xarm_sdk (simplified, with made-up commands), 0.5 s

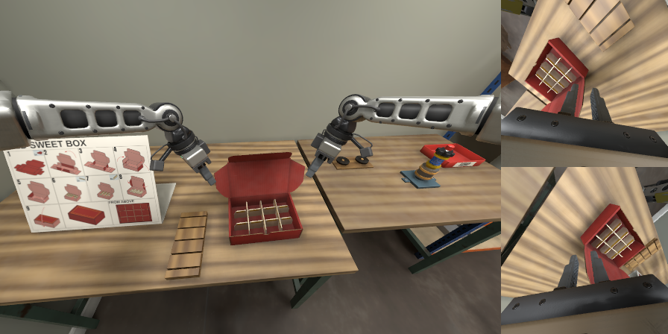R 487 -245 171, -3 32 -95, -81 55 21, 24. L 489 76 171, -4 -32 -95, 83 52 -21, 24. Base. Head -6 42. Camera 123 -10 536, 74 -8 -67, -11 -99 0
right.set_servo_cartesian([486.5, -245.5, 171.0, 167.7, 14.1, -127.0])
right.set_gripper_position(186)
left.set_servo_cartesian([489.4, 75.8, 171.2, -167.7, 14.1, 124.9])
left.set_gripper_position(186)
base.move(0.0, 0.0, 0.0)
head.move(-6.5, 41.9)

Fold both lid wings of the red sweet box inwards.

right.set_servo_cartesian([507.9, -252.9, 157.1, 163.9, 25.1, -112.3])
right.set_gripper_position(448)
left.set_servo_cartesian([510.9, 82.7, 156.4, -163.8, 24.8, 110.4])
left.set_gripper_position(448)
base.move(-0.1, 0.0, 0.0)
head.move(-6.4, 41.9)
